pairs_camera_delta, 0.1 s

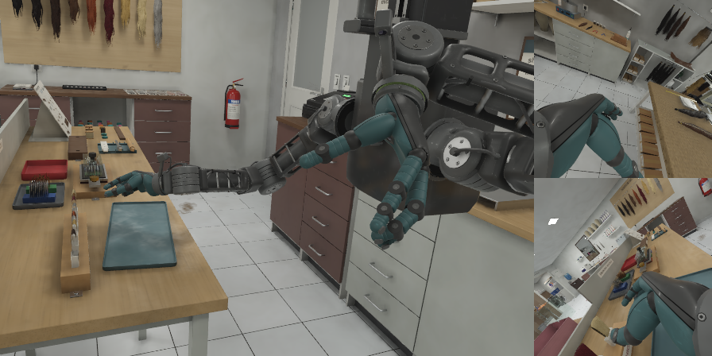R -434 32 1182, -90 34 -27, -37 -27 89, 28, tips 14 17 124, 15 76 125, 6 43 74, -10 41 66. L 80 13 452, -79 59 -14, -54 -57 62, 96, tips 15 12 123, 21 -106 124, 4 -106 125, -13 -107 122. Base. Camera 512, 8 -96 -28

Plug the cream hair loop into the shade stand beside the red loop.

done
